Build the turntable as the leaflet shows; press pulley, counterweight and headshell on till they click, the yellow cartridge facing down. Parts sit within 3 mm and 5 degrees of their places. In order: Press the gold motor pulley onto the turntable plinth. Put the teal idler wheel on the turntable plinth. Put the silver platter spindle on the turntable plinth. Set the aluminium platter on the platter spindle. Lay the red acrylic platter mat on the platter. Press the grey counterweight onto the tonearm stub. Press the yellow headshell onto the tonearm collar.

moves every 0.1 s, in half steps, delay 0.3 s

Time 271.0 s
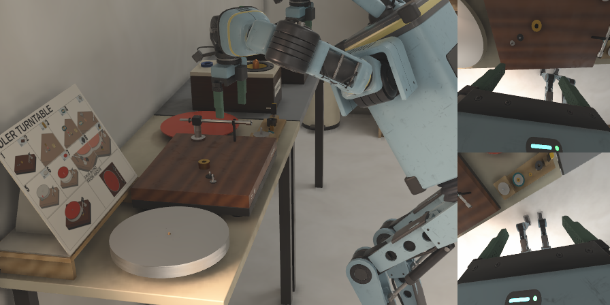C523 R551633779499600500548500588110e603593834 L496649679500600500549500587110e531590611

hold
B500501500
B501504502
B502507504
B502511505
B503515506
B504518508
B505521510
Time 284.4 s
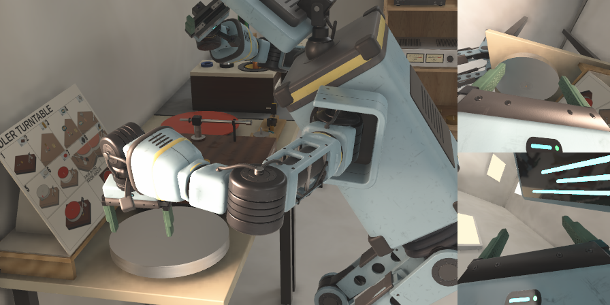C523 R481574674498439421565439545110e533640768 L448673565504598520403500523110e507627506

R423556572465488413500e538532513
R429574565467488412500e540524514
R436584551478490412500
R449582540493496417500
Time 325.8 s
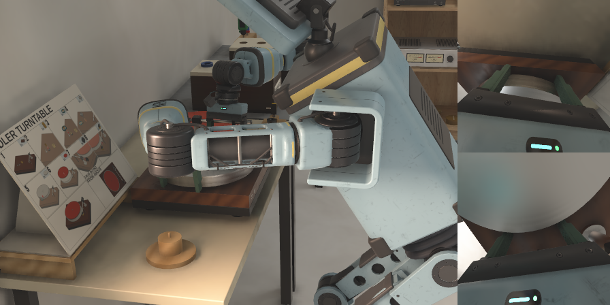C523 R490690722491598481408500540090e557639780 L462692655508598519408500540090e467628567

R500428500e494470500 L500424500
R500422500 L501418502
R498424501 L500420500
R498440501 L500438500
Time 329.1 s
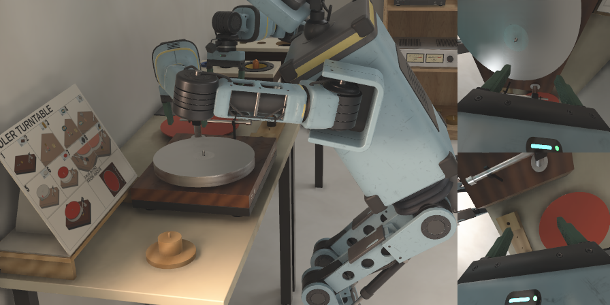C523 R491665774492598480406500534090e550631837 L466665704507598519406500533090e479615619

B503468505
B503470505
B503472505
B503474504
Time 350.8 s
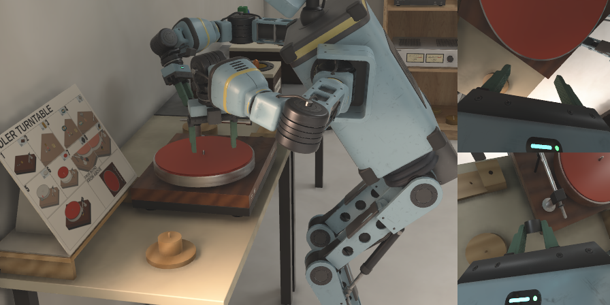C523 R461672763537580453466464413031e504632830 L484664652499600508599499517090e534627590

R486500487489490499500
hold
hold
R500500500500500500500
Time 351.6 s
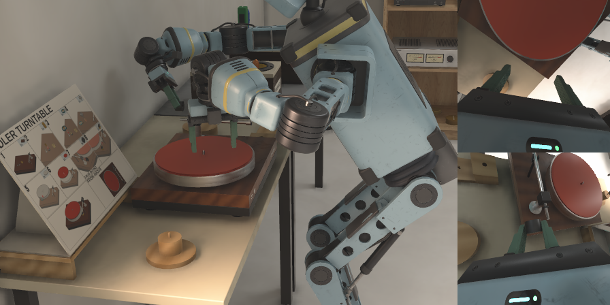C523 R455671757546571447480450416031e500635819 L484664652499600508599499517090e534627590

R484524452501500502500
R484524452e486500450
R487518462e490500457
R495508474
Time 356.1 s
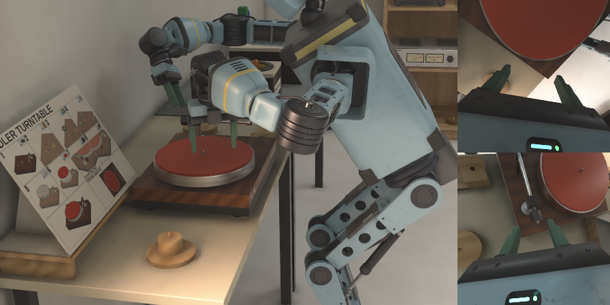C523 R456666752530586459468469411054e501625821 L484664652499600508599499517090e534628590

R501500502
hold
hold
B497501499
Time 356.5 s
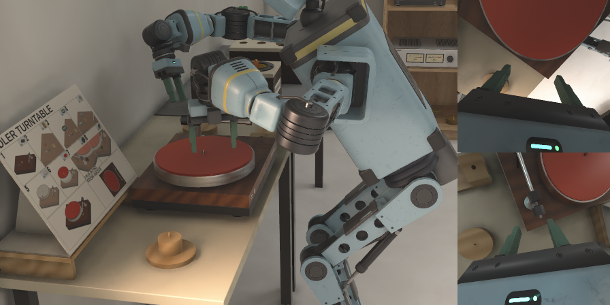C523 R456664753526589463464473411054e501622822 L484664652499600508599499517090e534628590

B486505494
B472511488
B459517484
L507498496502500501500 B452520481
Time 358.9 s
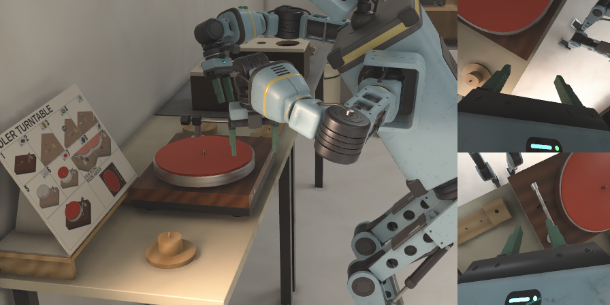C523 R493665750517593468451479415048e546619815 L509664643500600509600499507090e553628576

R521508541529522508500
R521508543529520508500
R521508543529520508500
R521508543529520508497
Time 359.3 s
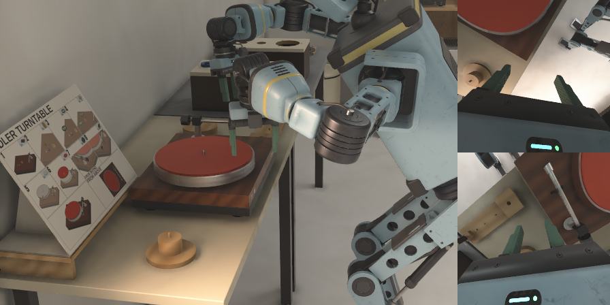C523 R497667760507599487438494422044e551613820 L509664643500600509600499507090e553627576

R521510543529520508500
R523510542529520508500e512474504
R523508542529520508500
R523508542529520508500
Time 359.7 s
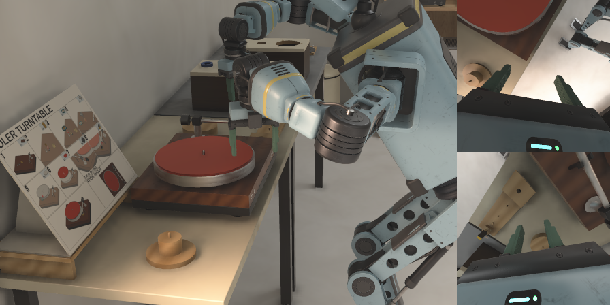C523 R502669769500600508427505432041e554609823 L509664643500600509600499507090e553627576

R525512542529520508500
R527512541529522508500
R526510539529522508500
R526510539529520508500
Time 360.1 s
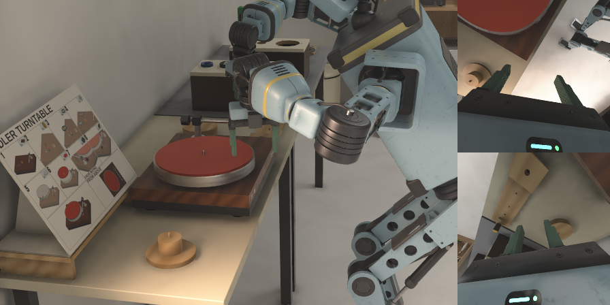C523 R507671779496595530416513447041e555605823 L509664643500600509600499507090e553628576

R527512541529520508500e496492489
R527512541529520508500e495490487
R529510540529520508500
R529510540529520508500
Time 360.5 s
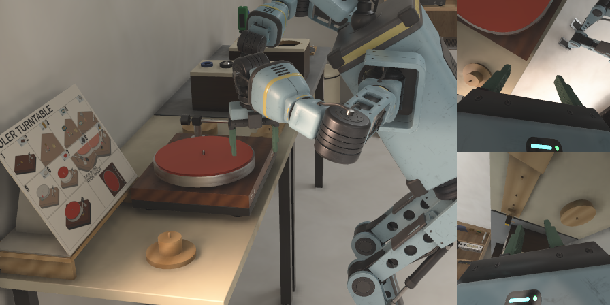C523 R513673788496586550408517465041e555603822 L509664643500600509600499507090e553628576

R529510540529520508500
R528510538529522508500
R530510538529522508500
R528512538529520508500
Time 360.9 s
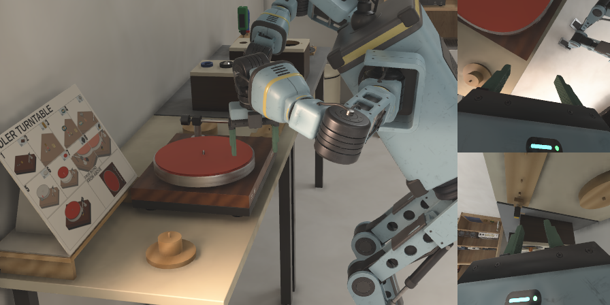C523 R520676798501571570402516486041e554603820 L509664643500600509600499507090e553628576

R525516535529520508500
R523524532529520508500e477510470
R521536531529520508500e470514458
R515542526529520508500e471530464
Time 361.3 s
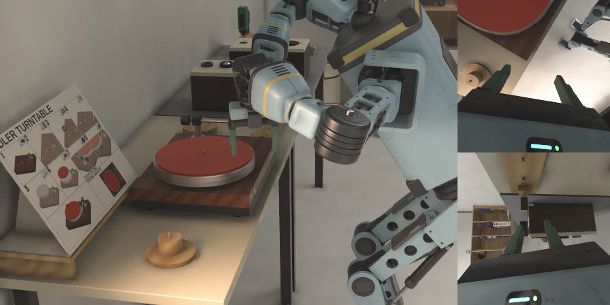C523 R525678806508557582401511502041e551607817 L509664643500600509600499507090e553628576

R512544519524516506500
R508536514517512506500
R503520507
R501506502503502501500
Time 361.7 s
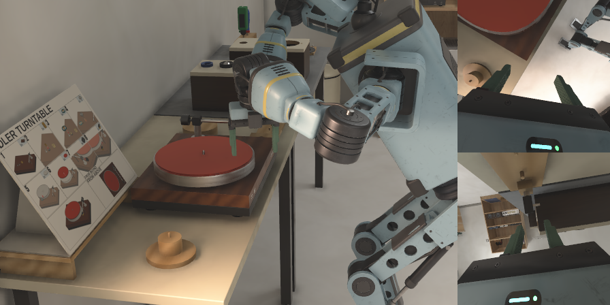C523 R529687812519539590402503519041e545613810 L510664643500600509600499507090e553628576

hold
hold
R503520501497500499500 Le504488499
R504538505
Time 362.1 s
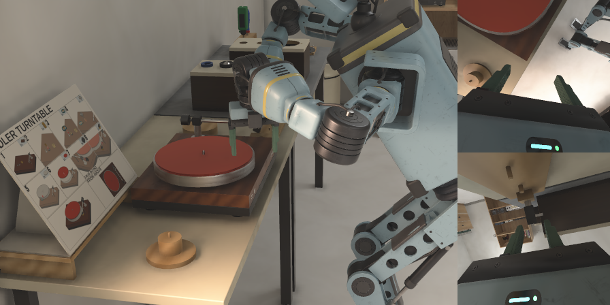C523 R530690813522534592403499523041e544616809 L509664643500600509600499507090e553628576

R505542507
R505540507499500498500
R504524509
R503512514
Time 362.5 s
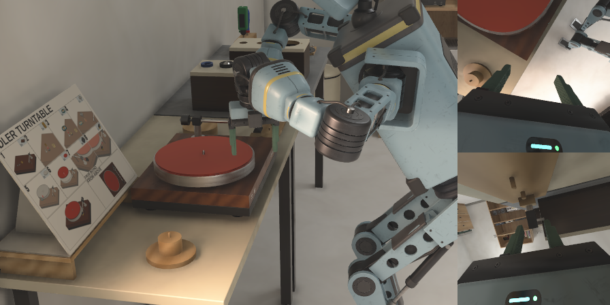C523 R530695814522534591403500524041e543620808 L510664643500600509600499507090e553627576

R504506516
R503504514
R501502508
hold
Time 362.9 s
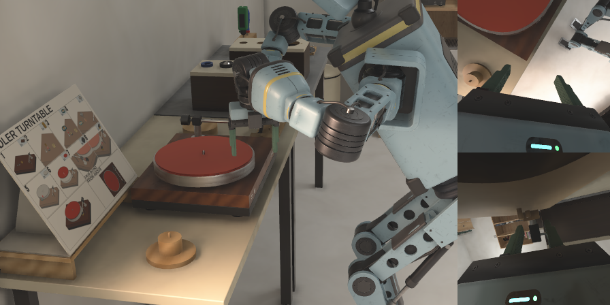C523 R531700816522534591403500524041e543623810 L510664643500600509600499507090e553627576

R500500500
R500500500500500500460
hold
hold
hold
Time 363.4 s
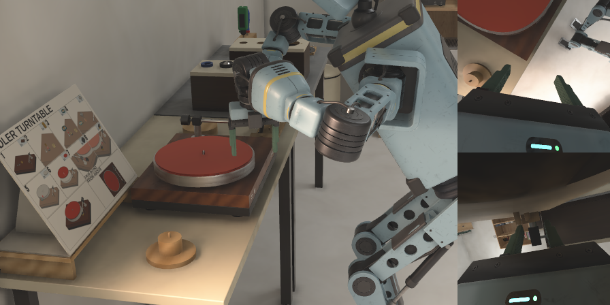C523 R531701818522534591403500524041e543623810 L509664643500600509600499507090e553627576

hold
hold
hold
hold
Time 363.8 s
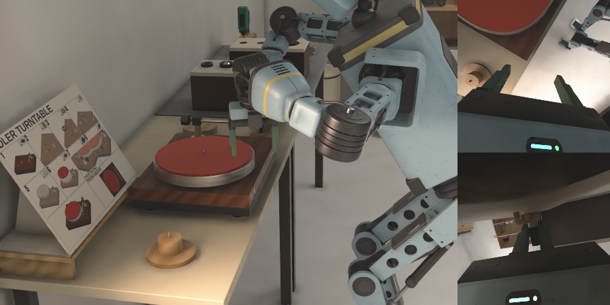C523 R531701818522534591403500524019e543623810 L509664643500600509600499507090e553627576

R500482500
R501464497498502501500
R503452486493508509500
R503448475490514517500e516450513
R504450466487518522500
R504458460486520525500
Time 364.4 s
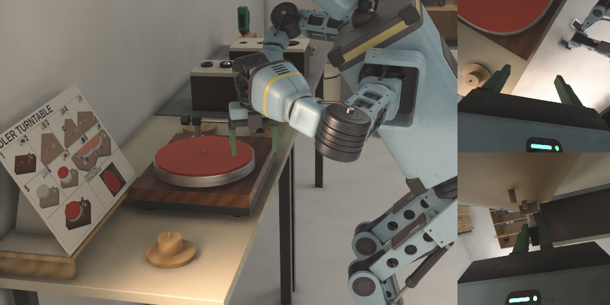C523 R532694816523537590403498526019e545617812 L509664643500600509600499507090e553627576

R502468456486522525500
R502478452486522525500
R502486450486522525500
R501490448486522525500
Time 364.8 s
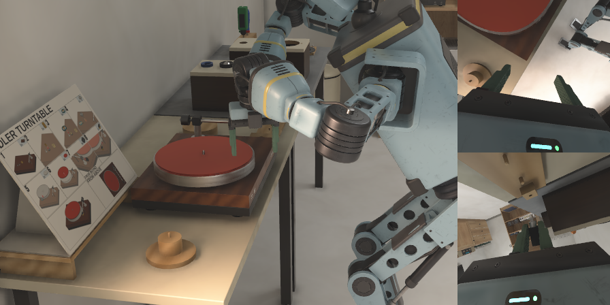C523 R532685808528551581410485541019e548609815 L510664643500600509600499507090e553627576

R500494446484520524500
R499494444484520524500e502482495
R499492444484522526500e502484495
R499492444484522526500e504486499
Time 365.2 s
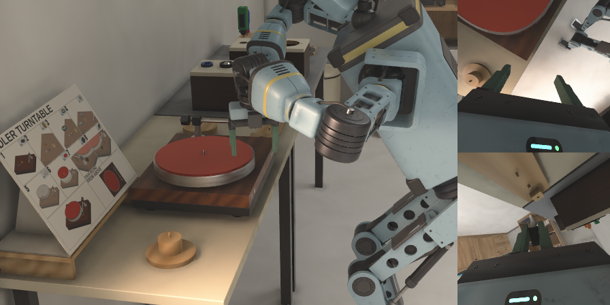C523 R533682796529565570422474557019e549606815 L509664643500600509600499507090e553627576

R498494447486520525500e502492499
R498492445486520525500e502492499
R499492444484522524500e504490499
R498490445484522526500
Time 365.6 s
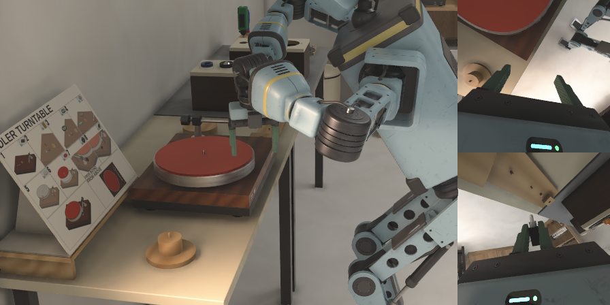C523 R533680784525578557438468571019e550603814 L509664643500600509600499507090e553626576

R496490446484520526500
R498490445484520526500
R498490445484520526500
R496492446485520523500
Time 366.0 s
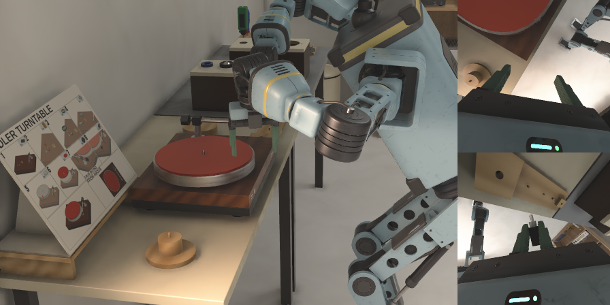C523 R532679772517588544457467584019e550601814 L510664643500600509600499507090e553627576

R493492445485522523500e499484487
R493494445484520526500
R492494443484520526500
R490496442484520526500
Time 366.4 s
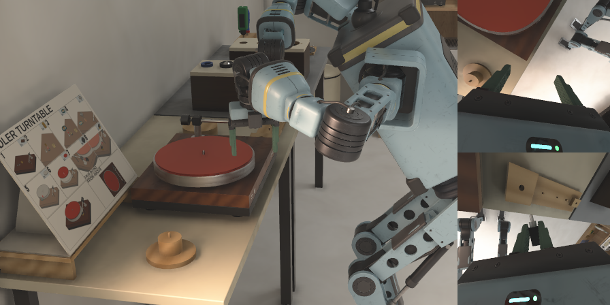C523 R531676758504595530479472594019e550598811 L509664643500600509600499507090e553627576

R485498441484520526500
R485500441484522526500e491490471
R485500441486522525500e489490466
R483502440486520525500e489488461
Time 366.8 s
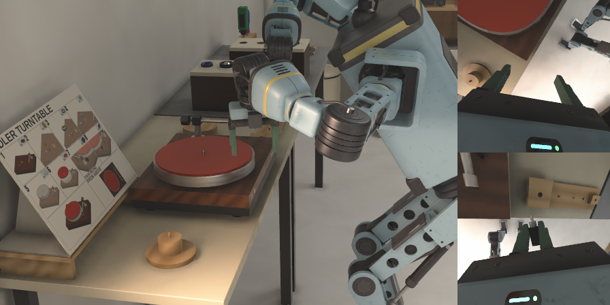C523 R529676747491598520497479598019e549596807 L509664643500600509600499507090e553627576

R481502441484520526500
R480502443486520525500
R476506460488514518500
R472512479492508512500
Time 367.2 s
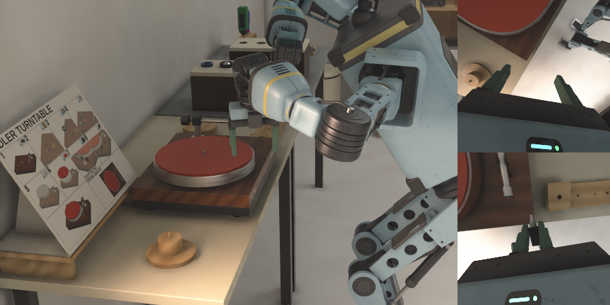C523 R525676734475596512515492598019e547594798 L509664643500600509600499507090e553627576

R482510492
hold
hold
hold
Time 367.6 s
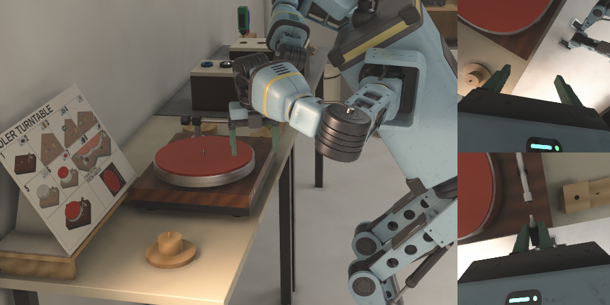C523 R521678727466594508523500597019e544596794 L509664643500600509600499507090e553627576

R488498507500502500500
R477496513499502498500
R477498511
R479498506
R480500504
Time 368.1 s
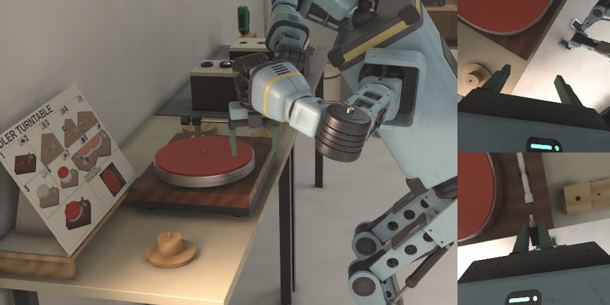C523 R518677729467594508524500597019e545596795 L509664643500600509600499507090e553627576

R483500505
R485498506
hold
hold
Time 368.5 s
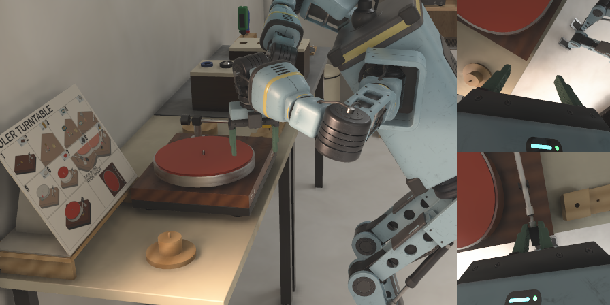C523 R515677730468594508524500597019e544598796 L510664643500600509600499507090e553627576

hold
R494498502
R486498503
R481498505e501496497
R475498508
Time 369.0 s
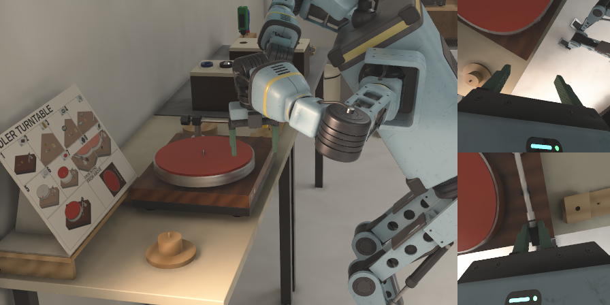C523 R513677730467594508524500597019e544598797 L509664643500600509600499507090e553627576

R469498508
R465498510
R465498510
hold
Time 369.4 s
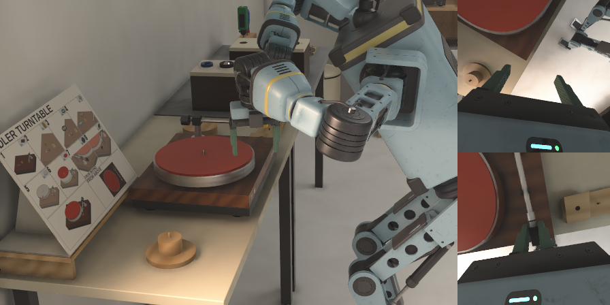C523 R513677730469595508523500597019e544598797 L510664643500600509600500507090e553627576

hold
R475498508
R485498506
R494498502
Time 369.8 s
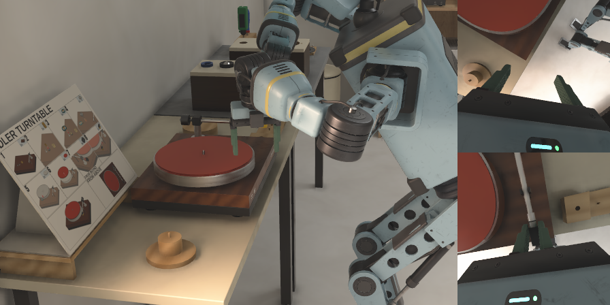C523 R513677730470595508523500597019e544598797 L510664643500600509600500507090e553627576

R503498501
R504498500
hold
hold
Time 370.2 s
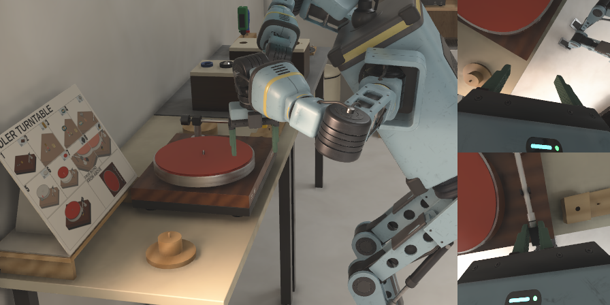C523 R513677730467594508523500597019e544597796 L509664643500600509600499507090e553627576

R504498500500502500521
hold
hold
hold
R502490499
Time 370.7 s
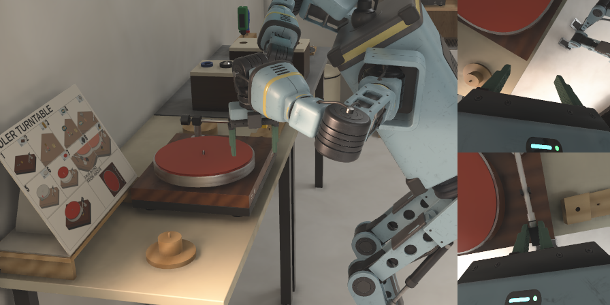C523 R513677730467594509524500597030e544597796 L509664643500600509600499507090e553626576

R504472500
R510460520500500500512
R516458552e534470553
R524460577500500500517e546472574
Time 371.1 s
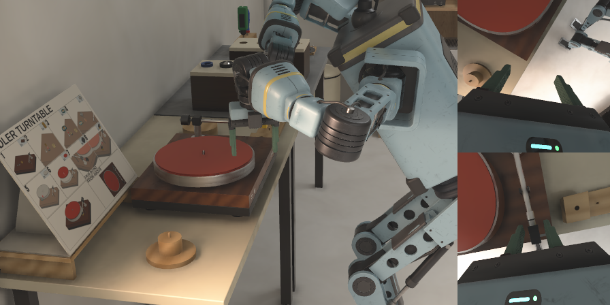C523 R514676730467594509524500597040e545596797 L509664643500600509600499507090e553627576

R526462587e554484588
R526466587500500500511e556502592
R524468583e553520591
R520472572500500500505e547528576
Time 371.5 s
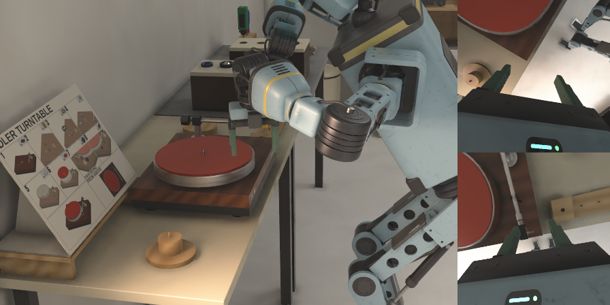C523 R518666743467594508524500597064e555591812 L509664643500600509600499507090e553626576

R515482554
R508490531
R503494512502500499500
hold
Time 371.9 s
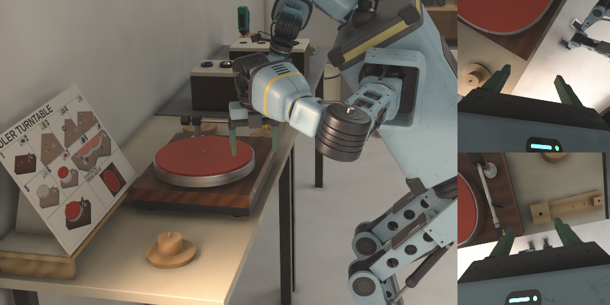C523 R523660760466594508524501597080e565595829 L510664643500600509600499507090e553627576

hold
hold
hold
hold
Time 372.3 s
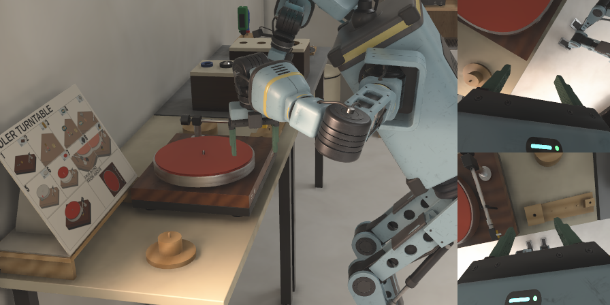C523 R523659762467594508524500597080e567595830 L509664643500600509600499507090e553627576

hold
hold
hold
hold
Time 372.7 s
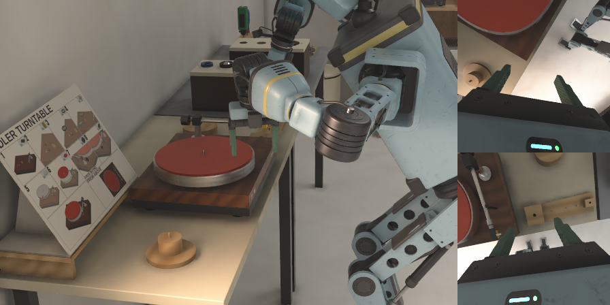C523 R523659762467594509524500597080e567595830 L509664643500600509600499507090e553627576

hold
hold
hold
hold
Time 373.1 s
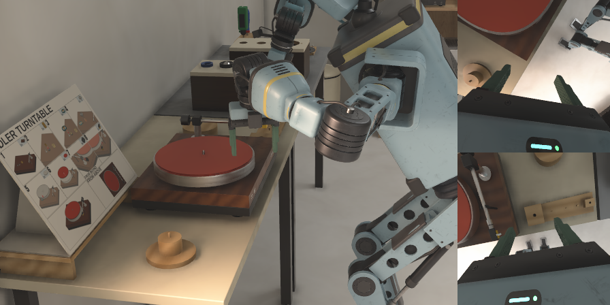C523 R523659762467594509524500597080e567595830 L509664643500600509600499507090e553627576

done
